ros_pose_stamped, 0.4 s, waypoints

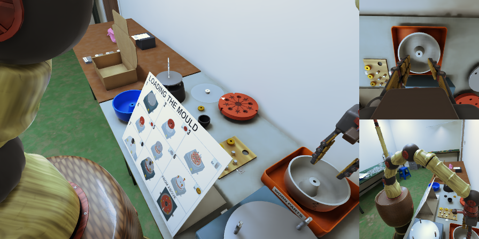R 664 -321 150, 0 0 -100, -14 -99 0, 53. Base. Camera 141 -269 613, 49 54 -69, 74 -67 1
pose: {position: {x: 0.6645, y: -0.3207, z: 0.1503}, orientation: {x: -0.998, y: 0.068, z: -0.002, w: 0.001}}
gripper: {position: 0.0535}
base: {forward: 0.0000, left: 0.0000, turn_left: 0.000}

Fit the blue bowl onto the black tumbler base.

pose: {position: {x: 0.6603, y: -0.3064, z: 0.2971}, orientation: {x: -1.000, y: 0.011, z: 0.002, w: 0.001}}
base: {forward: 0.0001, left: 0.0000, turn_left: 0.000}
